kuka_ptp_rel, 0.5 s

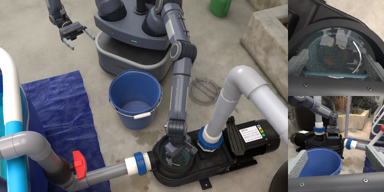R joints 25 37 -2 128 82 70 2, 400 -104 485, 37 92 -8, 92 -36 12, 110. L joints 32 78 10 30 140 -57 50, 630 526 234, 9 19 -98, 91 -42 0, 102. Torso joints 23. Camera 1097 584 1393, -50 -25 -83, -44 90 -1

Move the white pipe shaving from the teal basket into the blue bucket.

R: PTP_REL {A1 0.02, A2 -0.11, A3 -0.02, A4 0.06, A5 -0.05, A6 0.03, A7 0.04}
L: PTP_REL {A1 0.35, A2 1.95, A3 0.13, A4 -2.17, A5 -0.29, A6 0.09, A7 -0.57}
L: GRIP(68.0)
